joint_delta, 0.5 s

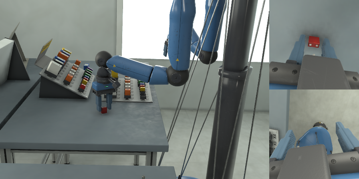R joints 31 -5 130 0 -113 4, 364 -384 143, 17 -10 -98, -57 -82 -2, 94. L joints 19 -9 112 0 -103 -45, 361 315 22, -1 0 -100, -44 -90 0, 40. Torso joints 766. Base. Camera -440 1363 588, 49 -80 -34, -85 -53 4

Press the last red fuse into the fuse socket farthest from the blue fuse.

L499499501500501501460 B500500500
